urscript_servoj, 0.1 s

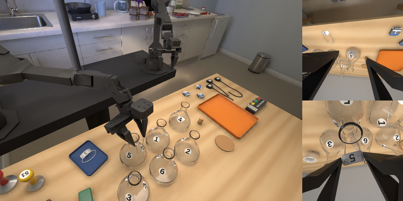R joints 45 42 49 -22 62 42, 556 -65 172, 56 9 -83, -15 99 0, 44. L joints 36 -25 127 -6 51 14, 324 298 212, 41 -20 -89, 42 91 -1, 56. Camera 761 -245 591, -52 54 -67, 66 75 9
servoj([0.7914, 0.7285, 0.8557, -0.3882, 1.0892, 0.7383]) # right
rq_move(85) # right
servoj([0.6267, -0.4276, 2.2157, -0.1000, 0.8845, 0.2392]) # left
rq_move(38) # left

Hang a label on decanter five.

servoj([0.8034, 0.7526, 0.8122, -0.3881, 1.1097, 0.7385]) # right
rq_move(95) # right
